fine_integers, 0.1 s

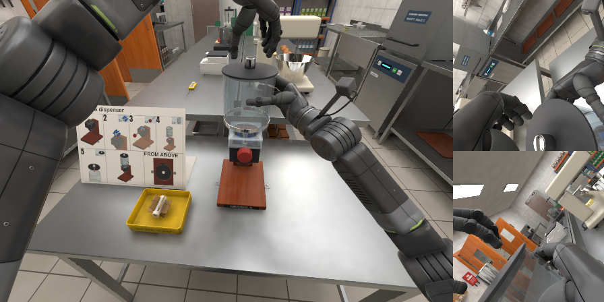R 602 -26 384, 26 96 11, 95 -28 11, 96, tips 13 -22 119, 22 112 120, 4 112 121, -12 110 121, -29 103 103. L 606 -8 467, 35 13 -93, -37 93 -1, 70, tips 17 -5 125, 23 -90 126, 4 -89 125, -13 -90 121, -28 -92 108. Base. Head 5 34. Camera 126 7 560, 77 7 -63, 9 -100 -1
60156,-2639,38429,-12750,-10911,-15474,9600,1324,-2222,11862,2164,11234,12035,403,11190,12094,-1235,10989,12064,-2863,10273,10323,60615,-753,46710,-5259,27105,941,6966,1650,-495,12463,2266,-8984,12575,402,-8937,12533,-1296,-8994,12131,-2751,-9155,10839,0,0,0,902,5973

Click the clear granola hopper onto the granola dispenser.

60110,-2797,38922,-12675,-10848,-15466,9600,1277,1670,12520,2150,9017,12590,447,10126,12238,-1173,9802,12359,-2871,9700,10603,60623,-735,47223,-5244,27100,986,7022,1528,-437,12472,2215,-8985,12598,407,-8970,12533,-1293,-9011,12131,-2733,-9139,10831,26,-1,2,899,5973
